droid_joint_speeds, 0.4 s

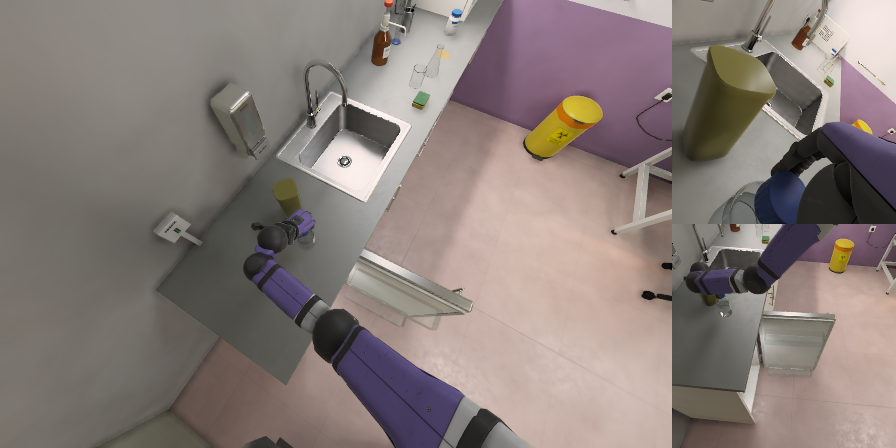R joints 7 30 55 72 -50 12, 499 -255 1066, 4 -2 -100, 2 -100 2, 37, tips 2 21 120, 26 69 123, 9 76 123, -8 28 65, -17 31 57. Torso joints 593. Base. Camera 230 -50 1853, 19 -33 -92, -86 -50 0

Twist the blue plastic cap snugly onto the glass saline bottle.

[-0.02, 0.41, -0.81, 0.10, -0.03, 0.67, 0.78, 0.000, 0.000, 0.000, 0.000, 0.000, 0.000, 0.000, 0.000, 0.000, 0.000, 0.000, 0.000, 0.000, 0.000, 0.000, 0.000, 0.000, 0.000, 0.000]
